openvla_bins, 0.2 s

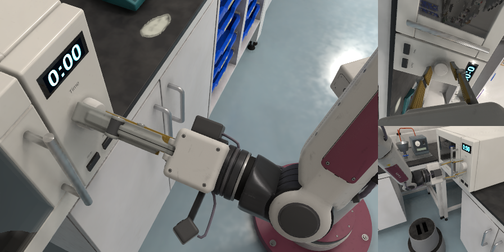R -120 -10 478, -91 -35 23, -20 -10 -97, 55. Camera 1472, 1 -55 -84

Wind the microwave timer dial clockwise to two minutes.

128 128 128 128 128 128 51
